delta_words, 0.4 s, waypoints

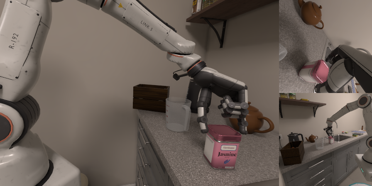R 276 187 400, 1 90 -44, 100 -1 0, 68, tips 22 5 177, 22 127 179, 9 62 105, -14 57 93, -30 56 84. Camera 310, 1 21 98, 100 -3 0

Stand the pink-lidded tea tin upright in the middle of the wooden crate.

R left 1 down 26 away 1 tipaway 0 close 15t500511500i500490500m501500500r500500500l500499501
